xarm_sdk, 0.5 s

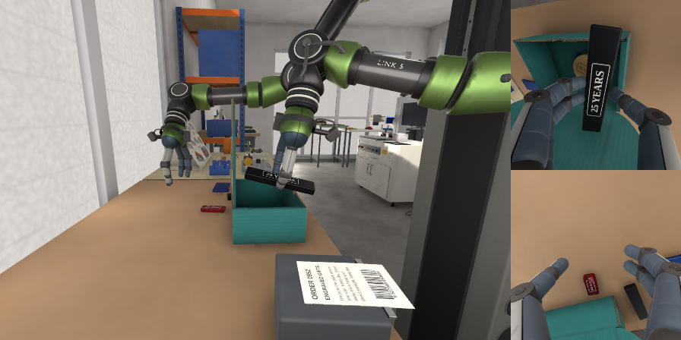R 617 -295 91, 0 -1 -100, -39 -92 1, 73, tips 0 -46 146, 12 45 147, -12 45 146. L 385 -38 143, 9 -38 -92, 32 89 -33, 27, tips 0 24 145, 12 -20 147, -12 -21 147. Base. Camera 555 440 271, -23 -95 -22, -97 23 1
right.set_servo_cartesian([617.4, -294.6, 91.1, 179.6, -0.1, -23.1])
right.set_gripper_position(493)
right.move_thumb(0.0, -45.6, 145.5)
right.move_index(11.5, 44.8, 146.6)
right.move_middle(-11.5, 44.6, 146.4)
left.set_servo_cartesian([384.8, -37.7, 143.0, -160.4, 11.7, 164.1])
left.set_gripper_position(183)
left.move_thumb(0.0, 23.9, 145.2)
left.move_index(11.5, -19.9, 146.9)
left.move_middle(-11.5, -20.7, 146.5)
base.move(0.0, 0.0, 0.0)

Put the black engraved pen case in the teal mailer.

right.set_servo_cartesian([617.2, -294.4, 91.3, 179.6, -0.1, -23.1])
right.move_thumb(0.0, -46.5, 145.5)
right.move_index(11.5, 43.9, 146.5)
right.move_middle(-11.5, 44.2, 146.7)
left.set_servo_cartesian([394.7, -77.7, 136.5, -175.9, 6.3, 126.1])
left.set_gripper_position(84)
left.move_thumb(0.0, 13.5, 141.7)
left.move_index(11.5, -10.4, 144.1)
left.move_middle(-11.5, -12.2, 144.6)
base.move(0.2, 0.1, 0.0)
